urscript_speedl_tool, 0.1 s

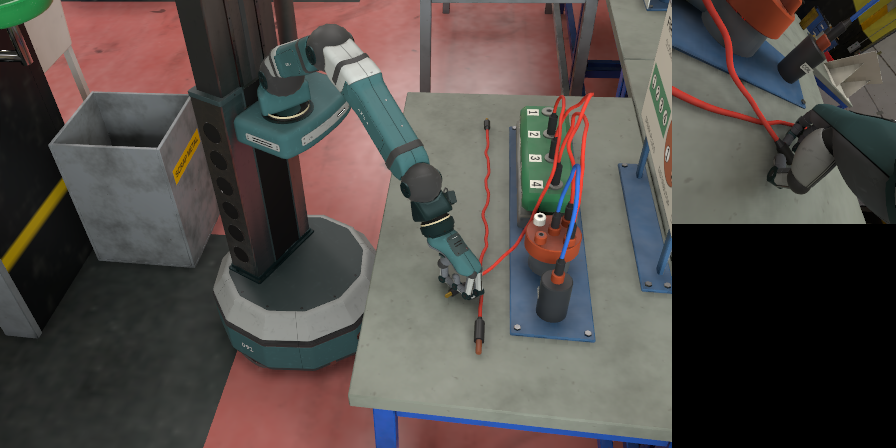R 157 1032 924, -11 99 -10, 65 0 -76, 7, tips 18 30 107, 18 61 108, 7 44 74. Base. Camera 1029, -5 67 74, 100 8 0

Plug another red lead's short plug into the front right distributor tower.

speedl(in_tool([0.000, 0.000, 0.000, 0.00, 0.00, 0.00]), a=5)
rq_move(250)
set_thumb([0.000, 0.000, 0.000])
set_index([0.003, -0.014, 0.001])
set_middle([0.000, 0.000, 0.000])
set_base([0.000, 0.000, 0.00])
